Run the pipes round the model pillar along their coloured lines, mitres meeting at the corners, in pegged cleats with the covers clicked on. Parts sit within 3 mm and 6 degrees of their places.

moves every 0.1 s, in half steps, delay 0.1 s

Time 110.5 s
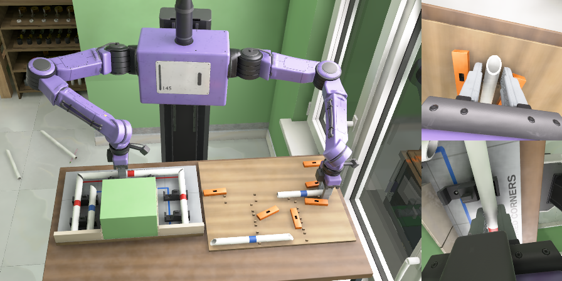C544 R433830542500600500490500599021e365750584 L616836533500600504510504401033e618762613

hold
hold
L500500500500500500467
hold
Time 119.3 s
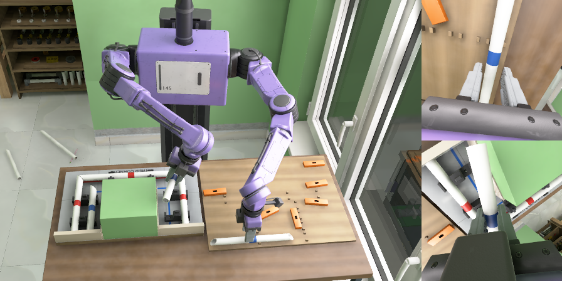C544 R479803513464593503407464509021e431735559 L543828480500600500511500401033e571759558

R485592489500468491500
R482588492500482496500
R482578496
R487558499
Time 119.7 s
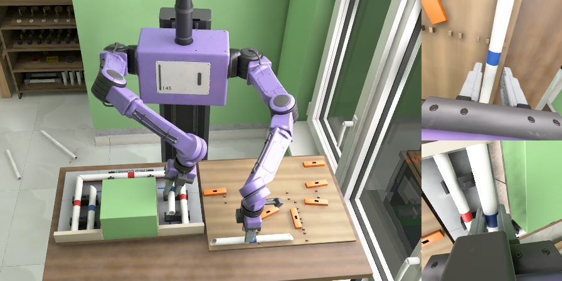C544 R477817511469595497405469492021e426742556 L543828480500600500511500401033e571759558

R491534500
R496514500
hold
hold
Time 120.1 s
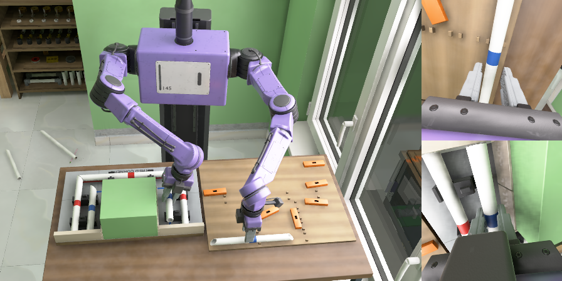C544 R475823510469595496405469491021e426744556 L543828480500600500511500401033e571759558

hold
R500510500501498498500 L500516500
R500522500 L500532500500502500500
R500532500503498499500 L499546502e496526500
R500534500502498501500 L500546500e497530501
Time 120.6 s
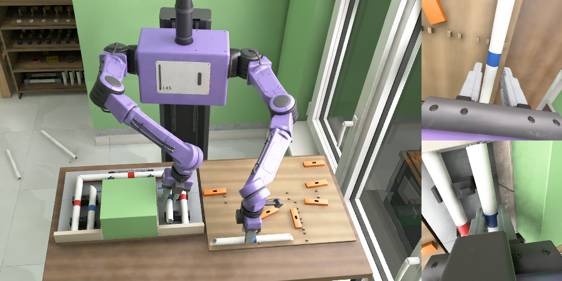C544 R475825511470595496405469490021e426745555 L543831480500600500511500401033e570761558

R502532501 L499534502e499520502
R500528500
R501520498
R500516496
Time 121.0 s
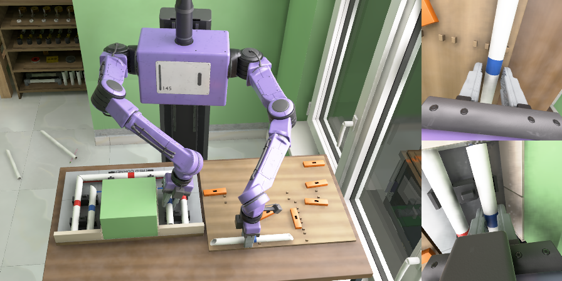C544 R475830510469595497406469489021e427748555 L543836480500600500510500401033e570763557

hold
hold
R501500498
L500500500500500500467
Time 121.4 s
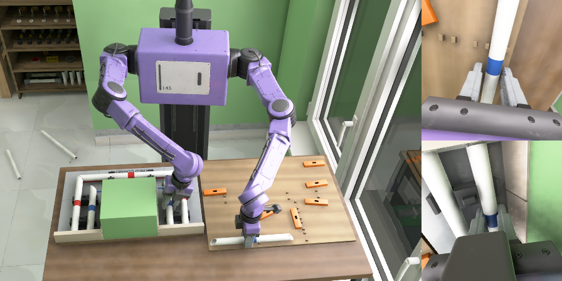C544 R475832510469595497406469489021e427749555 L543836480500600500510500401033e570763557

hold
hold
hold
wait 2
R500500500500500500510
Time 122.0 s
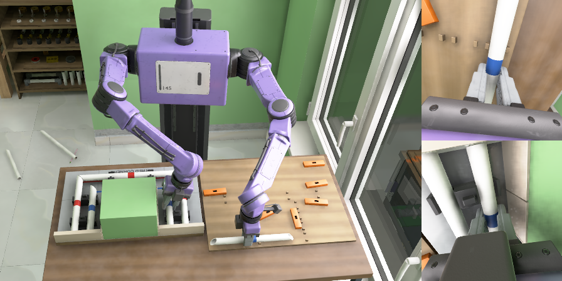C544 R476832510469595497406469489021e427749555 L543836480500600500510500401021e570763557

hold
hold
hold
R504486502501500498500 L497486501
R511460505501502494500 L494460504502496501500
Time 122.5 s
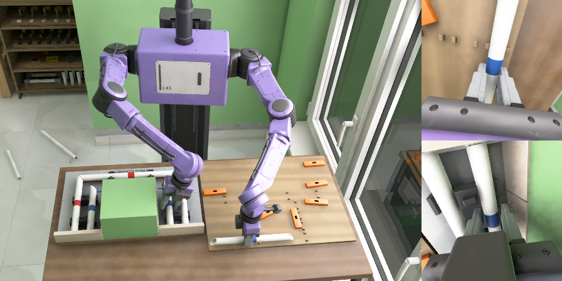C544 R476832510469595497406469489031e427749555 L543836480500600500510500401021e570763557

R515438516502508477500 L470436521512484503500
R514424531502518453500 L432420548528464506500
R509418542503526431500 L394414572541448510500
R507414547501530417500 L370410585552436517500e456470486
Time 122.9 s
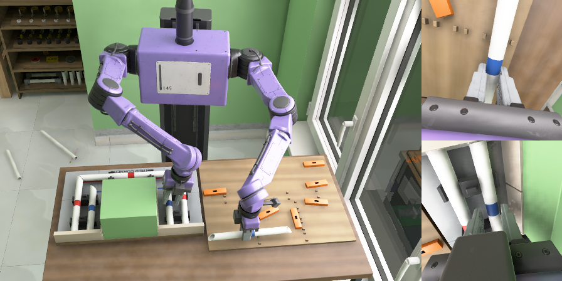C544 R478823513483599499402483494031e415745556 L537827484497600508521508403021e567757557

R504410548497532411500 L359408591553432523500e472474494
R507408547494532409500 L356408592553430529500
R507402547490532407500 L355408589550430534500
R506400545487532408500 L353406589548428540500
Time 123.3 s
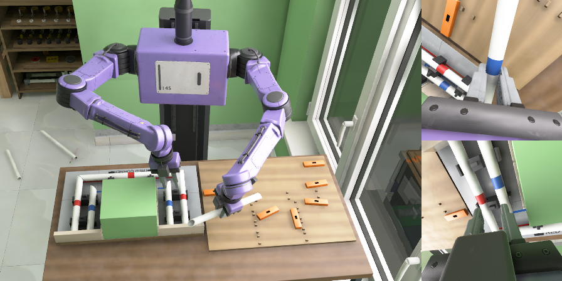C544 R479809520531595496405531510031e386751565 L515813498478593530552537423021e565753556

R500400542482532410500 L353406584544428543500e549482518
R499400541480532414500 L356404579541430545500e560490523
R498410537478528424500 L373414569533438544500e560496523
R498426532482522439500 L400430553523450537500e552498522
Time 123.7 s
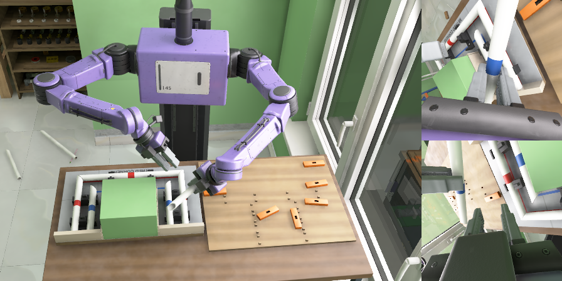C544 R479793526569569479434572519031e366760581 L492799511446577535564564457021e573750559

R499450522487516457500 L432450537514466526500
R499472513
hold
hold
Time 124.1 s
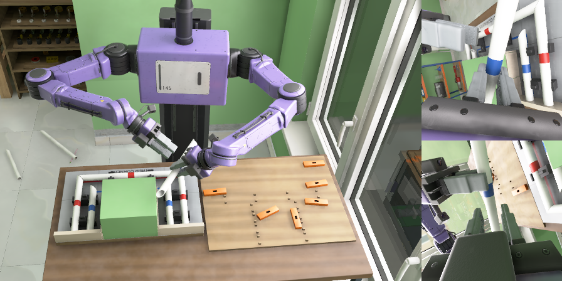C544 R479785530580550468454587519031e361762588 L481791517430566529561575474021e577750561

hold
hold
R513508495498500499500
R525516489
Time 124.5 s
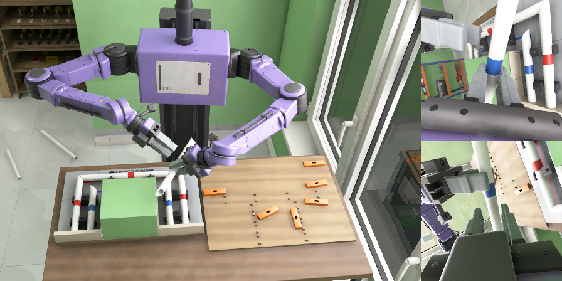C544 R479785530581549468455587519031e361763588 L481791517430565529560576475021e577750561

R538524485
R543526483
R542526482498502499500
R535522486
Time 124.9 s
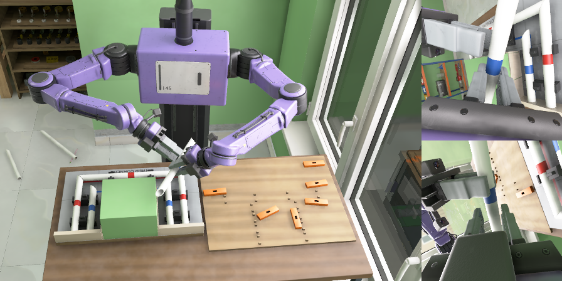C544 R486789527581549467455587518031e365764582 L481791517430565529560576475021e577750561

R524514491
hold
hold
R500502500500500500469
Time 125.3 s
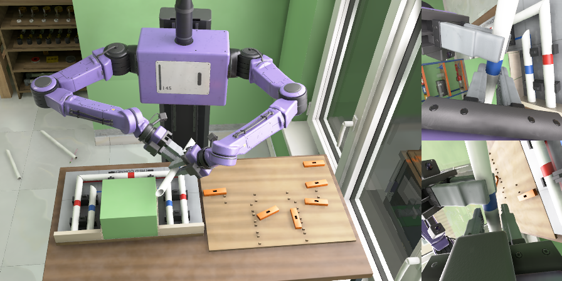C544 R489791526581548466455588518031e368765579 L481791517430565529560576475021e577750561

hold
R500500500
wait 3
L499500502500500500512
hold
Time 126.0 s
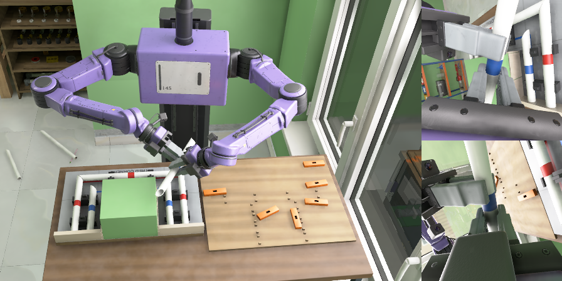C544 R489791526581548466455588518021e368765579 L481791517430565529560576475021e577750561

hold
hold
R488508501500502500500 L511490496
R470524508501506503500 L529474489
R450534503506518511500 L564470495497506497500
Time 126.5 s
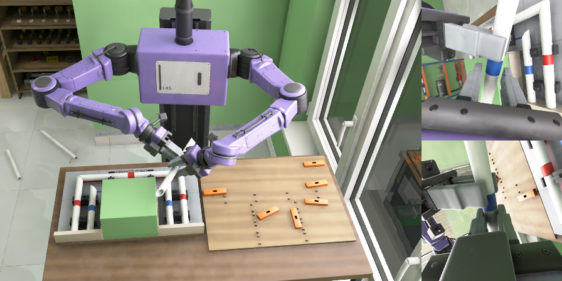C544 R488791526581548466455588518021e367765581 L481790517430565529560576475033e578749562

R437534493515538525500e488490516 L605478511495514491500
R431524483523558535500e501476498 L635500536492524483500
R428518480530572540500 L655524556489530477500
R425512490534578540500 L661542570486536474500e583500563
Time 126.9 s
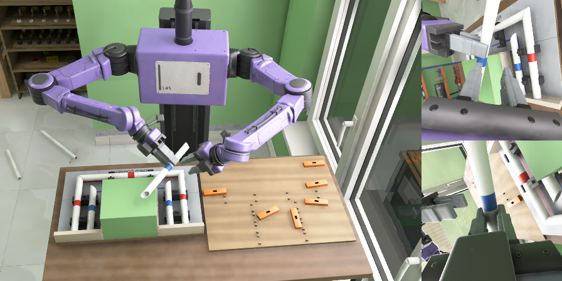C544 R478797525566561456450579535021e365762582 L497787519436570532562572468033e587747568

R423512504538578537500 L662552577484538473500e584508570
R424512526542578533500 L662554579482540472500e580512575
R429512549546578530500 L662556579481540474500e579516583
R435520565548576525500 L662556577479540475500
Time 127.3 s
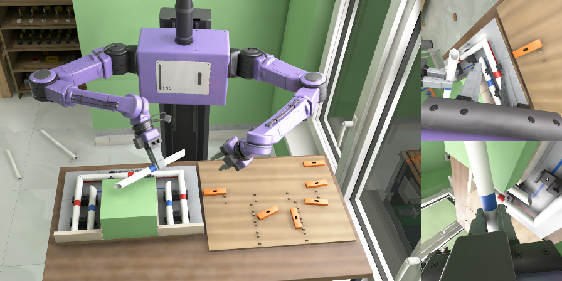C544 R466799526532581451459559570021e369755578 L523795530453581535563559450033e601748580

R439534569546570519500 L661556577478540477500
R445552556540556514500 L661554577478540477500
R451570530527538508500 L659554576477540478500
R456580504516522503500 L659554576475540477500
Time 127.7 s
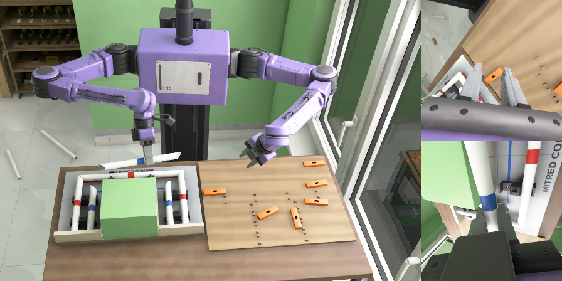C544 R457805535507593465484536592021e371753576 L548804542471590533557544430033e612752597

R463584485 L658554573474540479500
R468578479 L658554573473540481500
R475570477 L658552573473540483500
R480554482 L658552573472540485500
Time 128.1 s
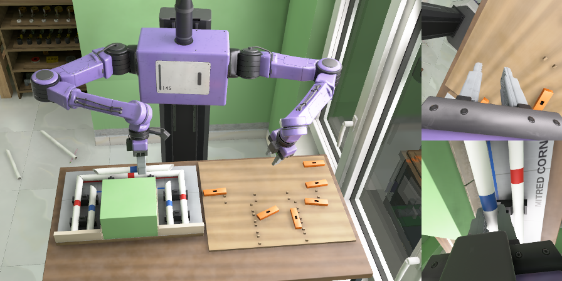C544 R451818534504595469490531594021e369758578 L573812554486596523544527414033e618761619

R487532490 L656552572471538487500e489560662
L654552571473538487500e473562662
L649550569472536489500e458566648
L625552558476532491500e453566620
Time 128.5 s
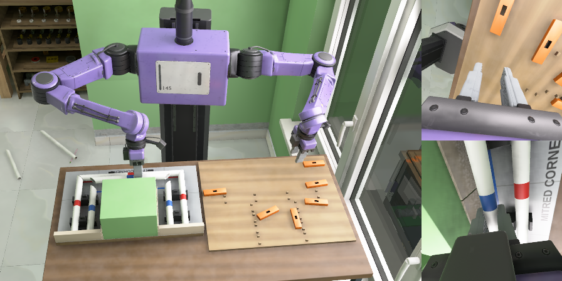C544 R449823532504595469490531594021e369759578 L598821565495599509526510404033e616771645

L585556540483522494500e460556581
R500500500 L545552521
L518534508497506497500
hold
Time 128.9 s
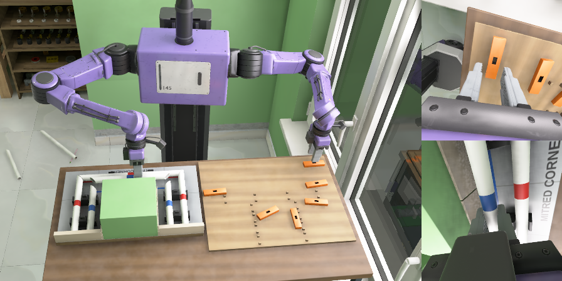C544 R449823532504595469490532594021e369759578 L611829571498600500515501401033e611778655

hold
hold
hold
R501510498501500503500 L503514497
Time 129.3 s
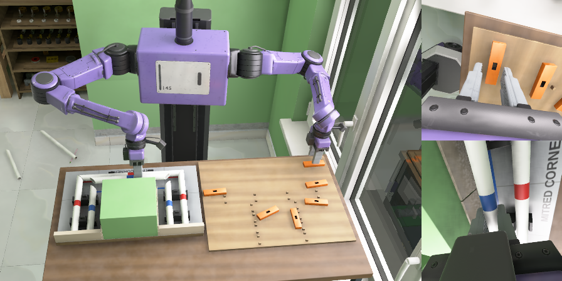C544 R449823532504595469490532594021e369759578 L612830571499600500514500401033e611778655

R501520494e507512490 L507528494
R502528492e509516491 L508538493498500499500e500506496
R502526492e505516494 L505538494e498508499
R501524494 L501526498e496510498
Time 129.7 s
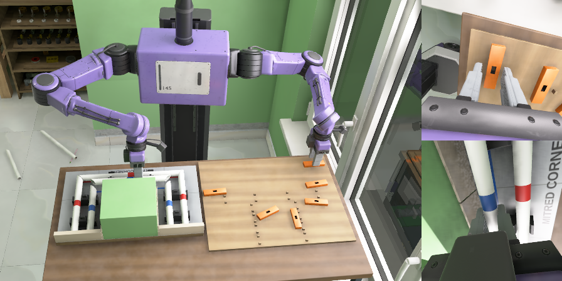C544 R449826531503595469489531595021e370761577 L613834570500600500514500401033e611779654

R500522496 Le497506501
R499524497
R500524500 L500502500
R500518500
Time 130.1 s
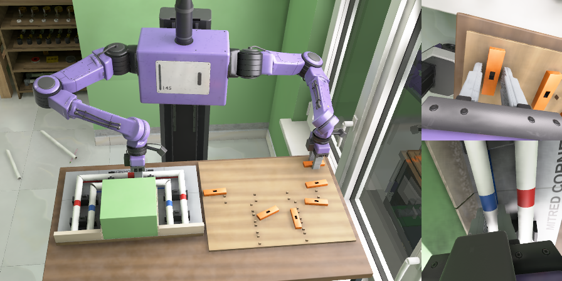C544 R449830530503595469490531595021e370763577 L613837570500600499514500401033e610780654

hold
hold
L500500500500500500467
hold
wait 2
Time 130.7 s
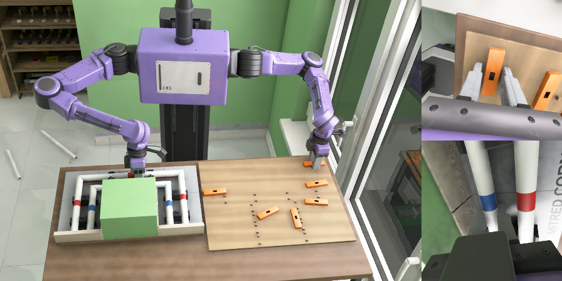C544 R449831530503595469490531594021e370763577 L613837570500600499514499401033e610780654

hold
hold
hold
hold
R500502500502500501510
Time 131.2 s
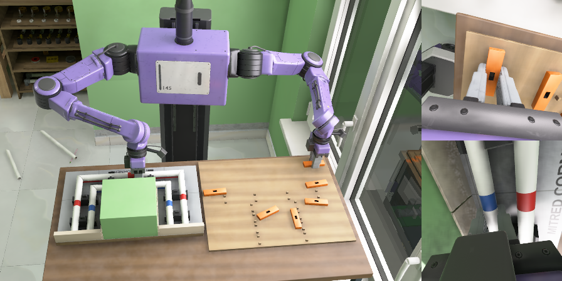C544 R449831530503595469490531594021e370763577 L613837570500600499514499401021e610780654

hold
hold
hold
R498488504 L496486498
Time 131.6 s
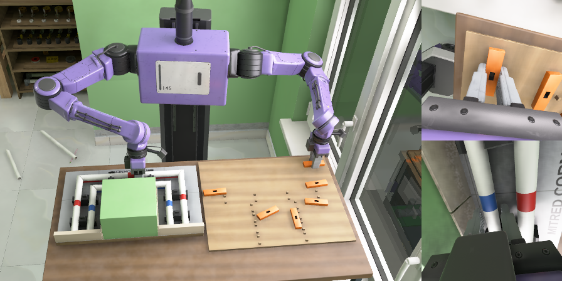C544 R449832530503595470489530595031e370763576 L613837570500600499514500401021e610780654

R495468511 L492462494
R477444520504502500500 L468450474
R451422530511500501500 L431452444
R422410539519500502500 L397464417
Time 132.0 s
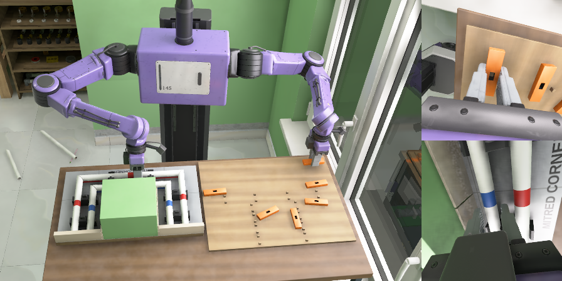C544 R446825533503596471490529595031e368760579 L609831567500600499514499401021e613777651

R405402544523500502500 L374474400502502501500
R395398546527500504500 L362478399
R390396548529500505500 L353478403500502500500
R391398549530500503500 L345478415
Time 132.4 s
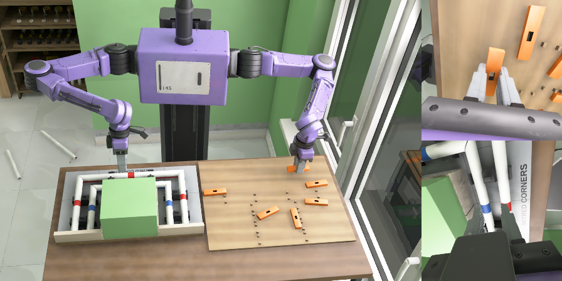C544 R430809540501599484490516598031e359754593 L588827551500600501513501401021e619766629

R396402549528500502500 L339478428497502501500
R410416542523500502500 L335478443499502502500
R429434533519500502500 L330478452
R452454522514500502500 L329478460
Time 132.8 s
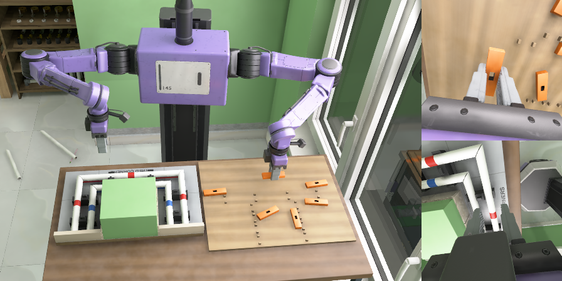C544 R415795546500600496489504599031e354752604 L563823541501600501512500401021e615754604

R473474512 L327480464
L326480466499502502500e406442366
L325482463e392452373
R499500502 L325482463e380460383
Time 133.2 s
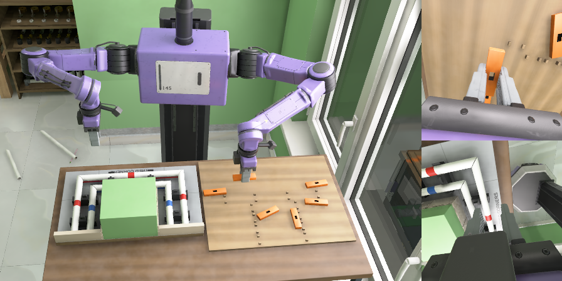C544 R412791548499600500489500599031e354752606 L535820535501600501512500401021e601744581

L324484460e369468393
L325482459e361478405
L325484459e355488418
L327484460498502504500e351496431
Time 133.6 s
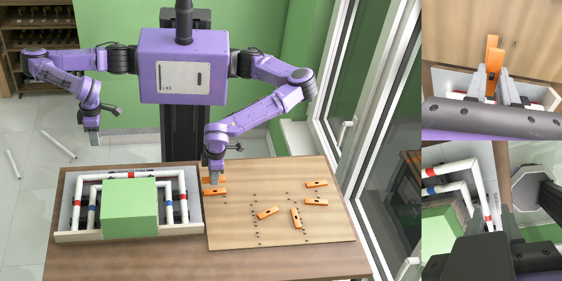C544 R412791548499600500490500599031e354752606 L508818528501600501511501401021e579739565

L331486459e353504445
L359498466e373510461
L403518477e409520473
L447528486e448522485
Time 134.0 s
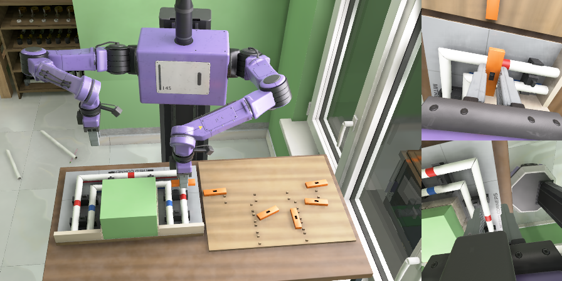C544 R412792548499600500490500599031e354752606 L484817523501600501510501401021e558740557

L479524493
hold
hold
hold
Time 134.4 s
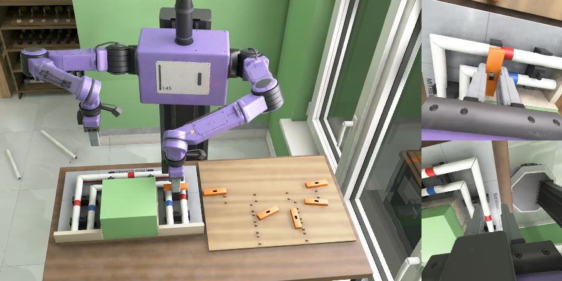C544 R412792548499600500490499599031e354752606 L482820522500600500510500401021e555742556

hold
L500508500
L500514500
L500520500
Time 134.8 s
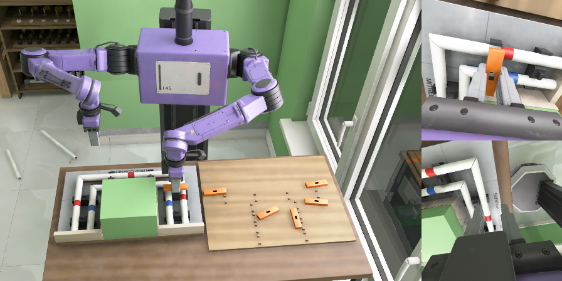C544 R412792548499600500490500599031e354752606 L482821522500600500510500401021e555743556

L500522500
L500524500
L500528500
L500530500
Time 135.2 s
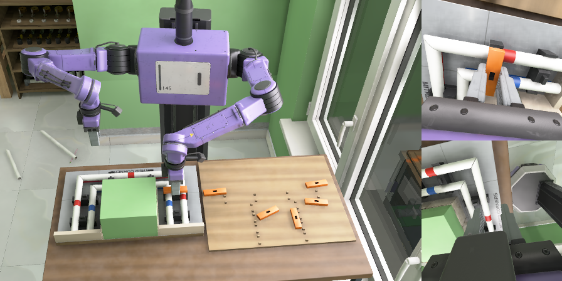C544 R412792548499600500490500599031e354752606 L482825522500600500510500401021e554744556

L500530500
L500528500
L500526500
L500516500
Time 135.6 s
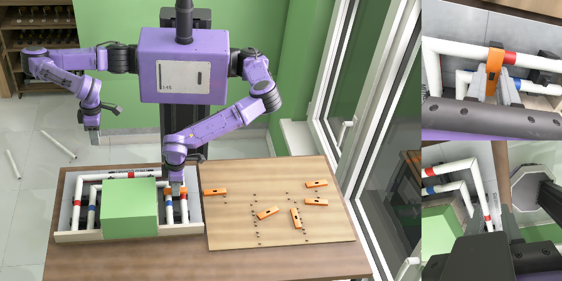C544 R412791549499600500490500599031e354752606 L482826522500600499510499401021e554745556

L500504500e507508499
L500498500e509506500
L500492500e506500501
L500490500
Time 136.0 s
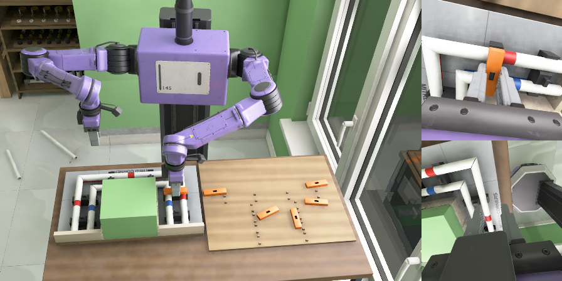C544 R412792548499600500490499599031e354752606 L482826522500600500510500401021e554745556

hold
hold
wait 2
L500504500
L500508500499500502512
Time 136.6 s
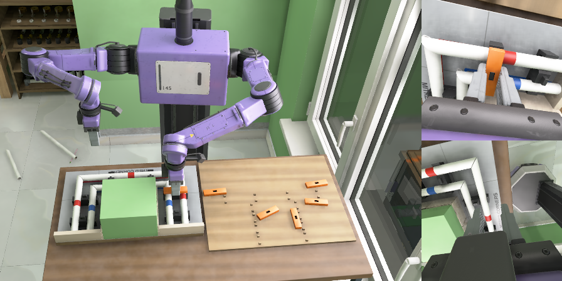C544 R412792548499600500490500599031e354752606 L482825522500600500510500401021e554745556

L500510500
hold
hold
R500500500 L500498500
